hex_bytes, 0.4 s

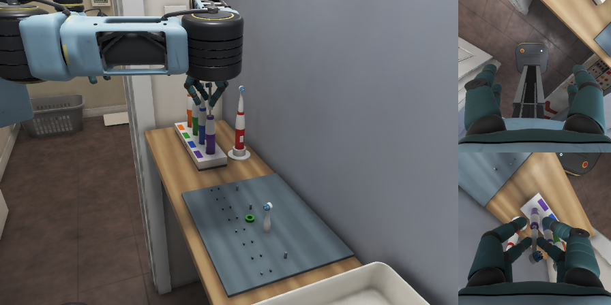R -51 292 824, 1 100 0, -96 0 29, 22, tips 19 -19 131, 19 19 131, -19 10 129, -19 -11 130. L -348 217 787, 0 100 0, 83 0 -56, 112, tips 19 66 131, 19 -66 131, -19 -66 131, -19 66 131. Base. Camera 494, 1 48 88, 100 -2 0

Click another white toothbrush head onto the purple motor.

80280690E800800800CDE8008008008008008008008008008008008007FA8007FE800800800000800800800800800800800800800800800800800800800
